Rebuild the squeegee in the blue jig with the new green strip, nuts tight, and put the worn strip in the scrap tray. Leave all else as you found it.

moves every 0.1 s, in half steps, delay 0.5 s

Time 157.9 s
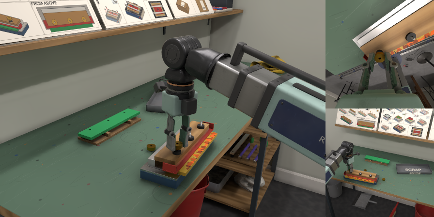C521 R513593433500600500581500559027e531543417

R493466483500506500500
R482468463500514500500
R469478435500528500500
R456490413500538500500
R451512400500544500500
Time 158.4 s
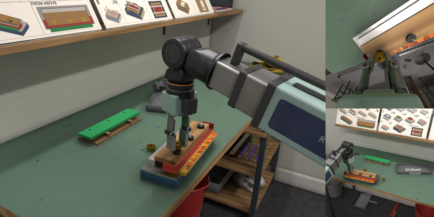C521 R513593433500600500580500560027e531543417

R452538402498546500500
R462570420498548500500
R472594442498548502500
R485600466498540502500
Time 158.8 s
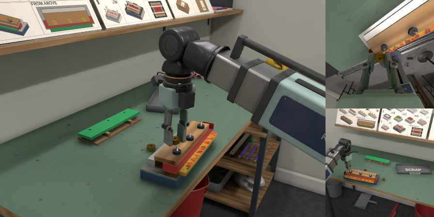C521 R510588427500600500584500554027e529538413

R493594485500528502500
R499574494500516500500
R500554498
R500532500
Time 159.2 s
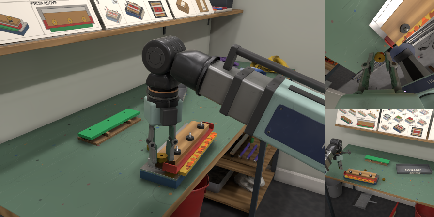C521 R502593411501600500596499530027e522543399

R500514500500500500513
R500506500
hold
hold
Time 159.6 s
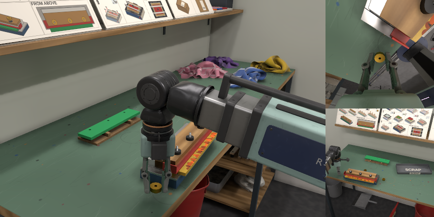C521 R500609407500600500599500511027e522556395

hold
hold
hold
hold
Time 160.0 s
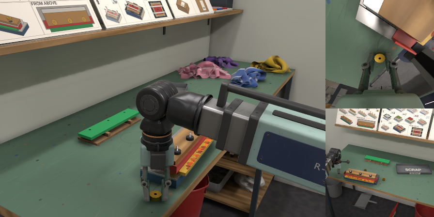C521 R500613407500600500600500509028e522559395

R500490500
R500480500
R500464500
R500454502500502500500
R503436504500512500500
R506426511500522500500
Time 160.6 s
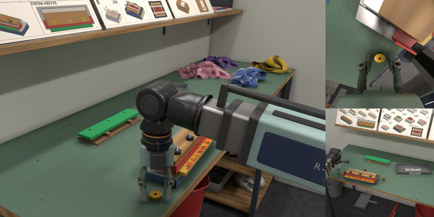C521 R500613407500600500600500510040e522559395

R514416530500536500500
R524418550500546500496
R535432575500552500500
R544454589500552500495
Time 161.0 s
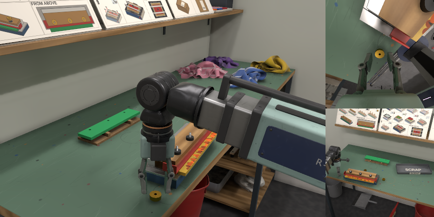C521 R500607407500600500600500509040e522555395

R547476595500546500500
R544492589500538500500
R534498569500528500500
R524500548500518500500
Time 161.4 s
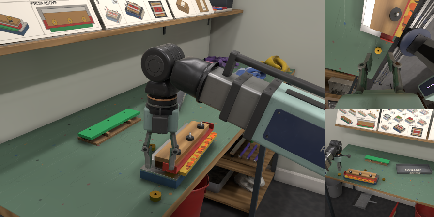C521 R502595411500600500600500491040e523544399

R513500526502510500500
hold
R501500504
hold
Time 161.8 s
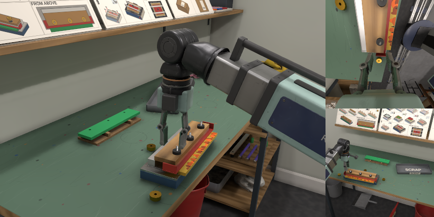C521 R510589428499600500592500462035e529539412

hold
hold
hold
R500516500
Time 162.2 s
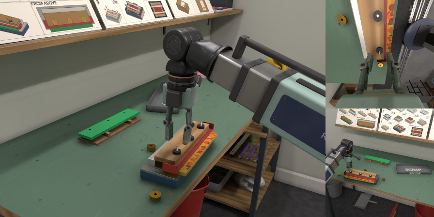C521 R513589432499600500590501456035e531539417

R500534500
R500544500
R500544500
R500530500
R500518500
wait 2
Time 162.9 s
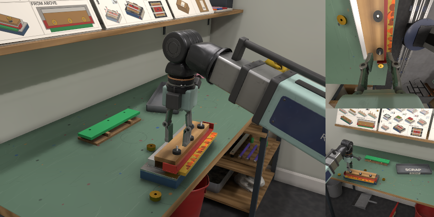C521 R512591433499600500590501456035e531541417

R500500500500500498481
hold
hold
hold
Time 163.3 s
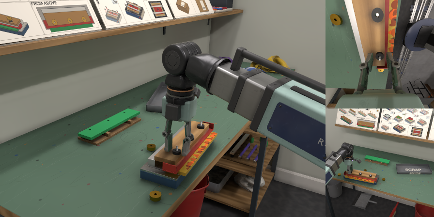C521 R512597433500600500590500456035e531546417

hold
hold
hold
hold
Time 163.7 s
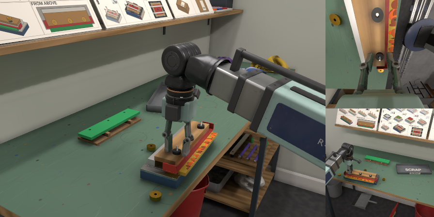C521 R512597433500600500590500456035e531546417

R500500500500500500494
hold
hold
R500490500
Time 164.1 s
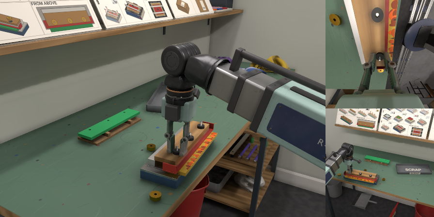C521 R512597433500600500590500456021e531546417

R500480500
R500468500
R498460498
R484458493
R466464482
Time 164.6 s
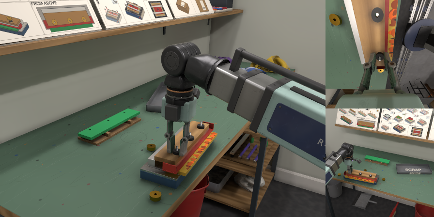C521 R512597433500600500590500456021e531546417

R436476468
R413492454
R402514448
R406540449
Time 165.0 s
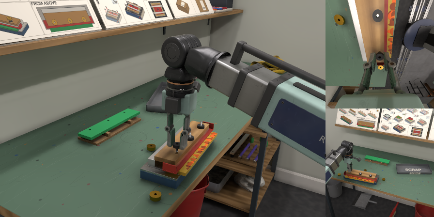C521 R512592432500600500590500456021e531542417

R425572460498500502500
R447594470
R472600483
R488592492
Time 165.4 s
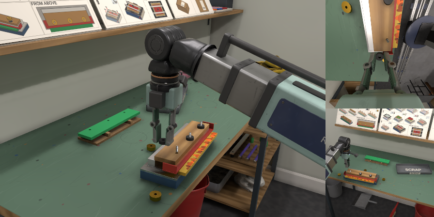C521 R503588428501600500590499456021e522538414

R498574498
R500554500
R500532500
R500516500500500500513
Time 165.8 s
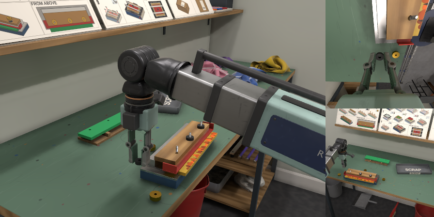C521 R489600420501600500590499456021e510546408

hold
hold
hold
hold
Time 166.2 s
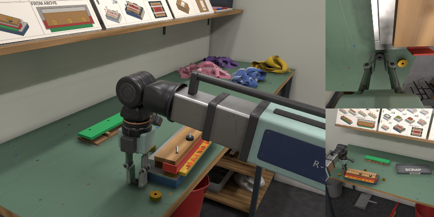C521 R488612419500600500590500456021e510558407

hold
hold
hold
R500490500
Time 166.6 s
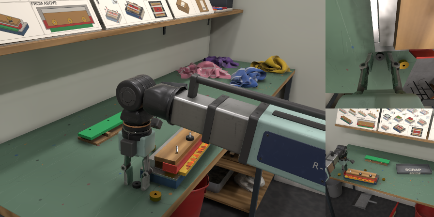C521 R488614419500600500590500456034e510560407

R500480500
R500464500
R500452500
R505432503
R513416512
R533406530
R553410551
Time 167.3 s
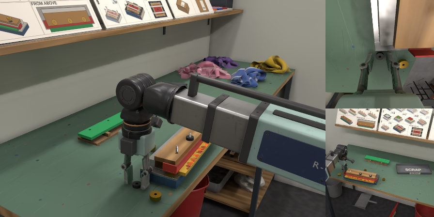C521 R488612419500600500590500456034e510558407

R573434571
R588460584
R596484593
R598494595
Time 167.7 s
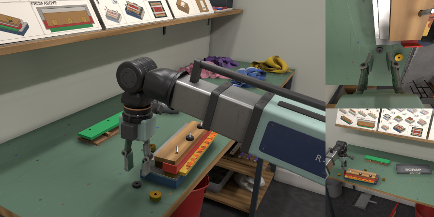C521 R489602420500600500590500456034e510550408

R596500591
R588502584
R571502567
R551502549
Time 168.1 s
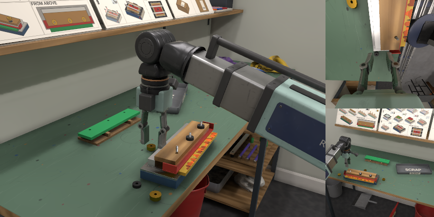C521 R497590429500600500590500456034e519539417

R528500527
hold
hold
hold
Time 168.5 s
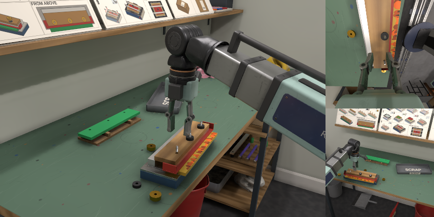C521 R516589446499600499590500456034e533539430

hold
hold
hold
R500518500
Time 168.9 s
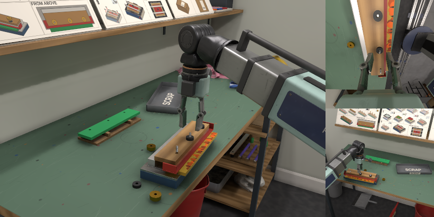C521 R522589453500600499590500456034e538539435

R500534500
R500544500
R500542500
R500530500
R500518500
hold
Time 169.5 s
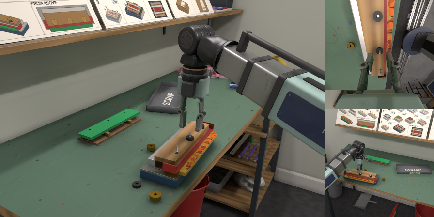C521 R522590453500600500590500456034e538539435

hold
hold
R500500500500500500482
hold
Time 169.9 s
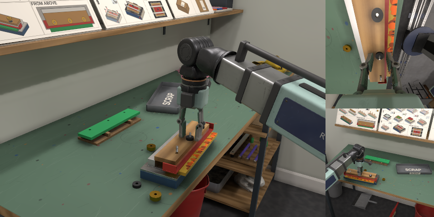C521 R522597453500600500590500456034e538545435

hold
hold
hold
hold
R500500500500500500494
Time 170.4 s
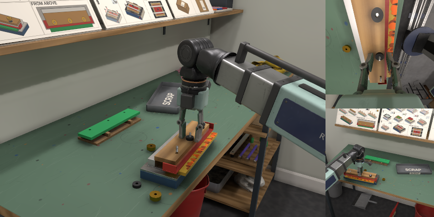C521 R522597453500600500590500456033e538546435

hold
hold
R500490500
R500480500
R500466500
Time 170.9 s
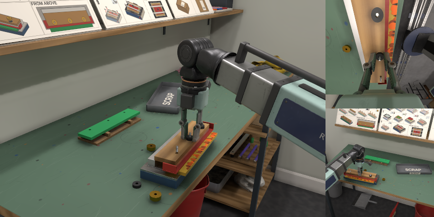C521 R522597453500600500590500456021e538546435

R496458503
R487458515
R470466533
R446478556
R427490576
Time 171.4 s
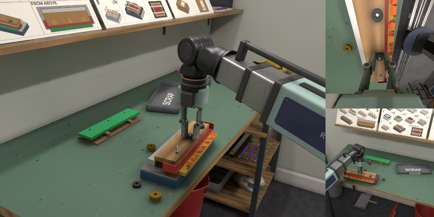C521 R522595453500600500590500456021e538545435

R417510586
R418532588
R429564573
R446590556502500502500
